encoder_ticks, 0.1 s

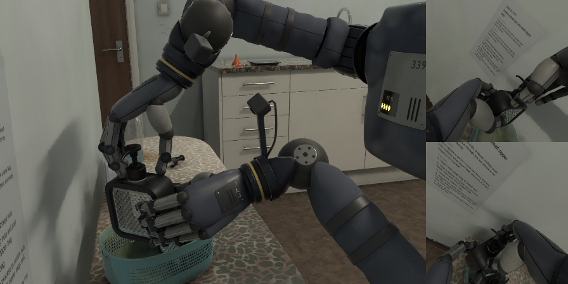R joints 109 16 -101 99 70 -81 92, 554 9 938, 0 0 -100, 99 -10 0, 40, tips 15 19 125, 21 74 126, 4 74 126, -12 75 121, -28 77 110. L joints 18 12 -44 125 -28 -75 124, 538 25 885, 72 -62 -32, -64 -77 6, 34, tips 15 -21 124, 21 -70 125, 4 -70 125, -12 -70 121, -28 -88 110. Torso joints 573. Camera 555 565 1126, -19 -94 -27, -98 20 -3
3282,2225,899,3172,2840,1124,3094,40,15,19,125,21,74,126,4,74,126,-12,75,121,-28,77,110,2248,2185,1550,3475,1725,1190,3463,34,15,-21,124,21,-70,125,4,-70,125,-12,-70,121,-28,-88,110,573

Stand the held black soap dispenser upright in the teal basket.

3282,2223,899,3169,2840,1124,3093,33,15,25,125,21,73,126,4,68,126,-12,71,121,-28,74,110,2245,2190,1548,3472,1713,1202,3467,19,19,-55,112,21,-51,119,5,-60,121,-12,-66,120,-28,-89,110,573
